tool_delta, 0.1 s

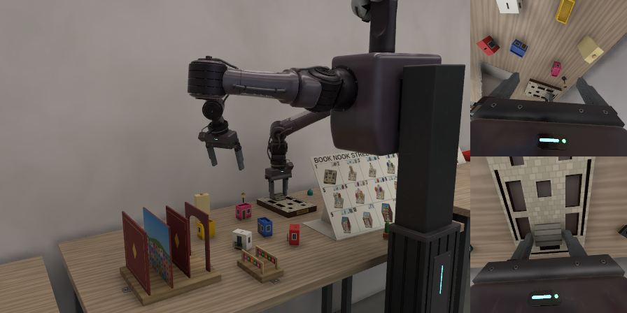R 179 484 1620, 0 100 1, -85 0 -52, 60. L -32 279 1312, 19 95 23, -78 0 62, 110. Base. Camera 532, 0 19 98, 100 2 0

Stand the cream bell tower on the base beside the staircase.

R500498481500500500500 L501523515501509507460 B500500500
